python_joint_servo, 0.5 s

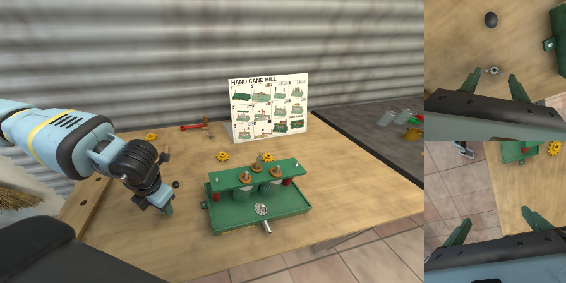R joints 2 135 38 93 129 -89 88, 490 -349 308, -1 -1 -100, 86 51 -1, 110. L joints 141 56 -123 140 -95 71 69, 346 230 45, 0 0 -100, -21 -98 0, 60. Torso joints 366. Base. Head 17 41. Camera 209 25 475, 72 22 -66, 29 -96 0
right.servo_j([0.027, 2.360, 0.668, 1.623, 2.244, -1.560, 1.533])
right.gripper.move(0.110)
left.servo_j([2.463, 0.971, -2.155, 2.437, -1.650, 1.233, 1.212])
left.gripper.move(0.060)
torso.move(0.366)
base.move(0.000, 0.000, 0.000)
head.move(0.299, 0.719)

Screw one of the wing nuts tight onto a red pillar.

left.servo_j([2.410, 0.954, -2.174, 2.418, -1.714, 1.214, 1.219])
